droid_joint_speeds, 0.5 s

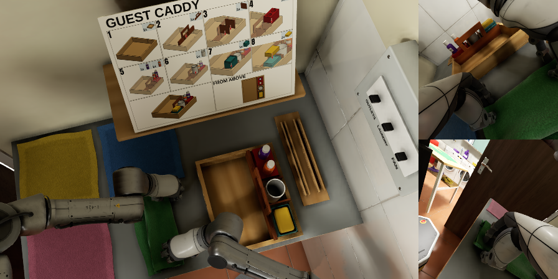R joints 46 38 -59 112 90 -59 -45, 474 12 869, -6 18 -98, -35 92 19, 19, tips 16 34 133, 25 69 135, 6 70 135, -11 68 132. L joints 88 42 -112 98 87 -22 4, 642 75 868, -5 13 -99, -34 93 14, 19, tips 16 -33 133, 25 -67 135, 6 -70 135, -11 -67 131. Torso joints 771. Base. Camera 415 -76 2083, 34 3 -94, 11 -99 1

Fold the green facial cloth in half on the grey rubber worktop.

[0.00, -0.02, -0.01, 0.01, -0.02, 0.00, 0.03, 1.00, 0.005, 0.038, -0.016, -0.002, -0.023, -0.008, 0.000, -0.014, -0.005, 0.000, -0.005, 0.000, 0.00, 0.03, 0.00, 0.03, -0.02, 0.00, 0.01, 1.00, 0.005, -0.040, -0.015, -0.003, 0.023, -0.008, 0.000, 0.015, -0.005, 0.000, 0.003, 0.000, 0.000, 0.000, 0.000, 0.000]
